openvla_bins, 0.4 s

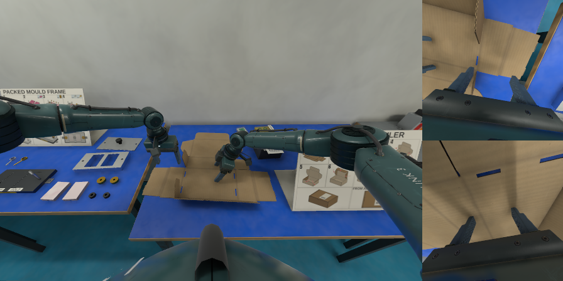R 28 143 649, -39 70 60, -3 64 -76, 79. L -179 86 592, 7 76 64, -100 2 9, 80. Base. Head 0 40. Camera 544, 0 -77 -64

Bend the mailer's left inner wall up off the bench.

128 128 128 128 128 128 185 84 169 137 129 127 130 185 128 128 128 128 128
